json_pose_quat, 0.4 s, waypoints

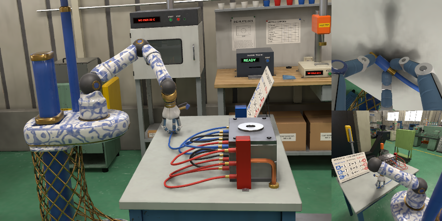R 453 1 856, 4 26 -97, -15 -95 -26, 23, tips 0 -30 146, 12 8 144, -13 7 144. Base. Camera 508 -2113 1525, -4 97 -26, 100 2 -6
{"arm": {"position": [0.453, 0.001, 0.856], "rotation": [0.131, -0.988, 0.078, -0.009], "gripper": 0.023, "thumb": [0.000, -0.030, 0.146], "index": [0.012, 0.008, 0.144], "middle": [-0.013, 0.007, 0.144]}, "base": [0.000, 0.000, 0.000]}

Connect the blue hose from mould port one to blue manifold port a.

{"arm": {"position": [0.453, 0.000, 0.856], "rotation": [0.186, -0.980, 0.075, -0.012], "gripper": 0.008, "thumb": [0.000, -0.023, 0.144], "index": [0.006, 0.003, 0.141], "middle": [-0.008, 0.004, 0.142]}}
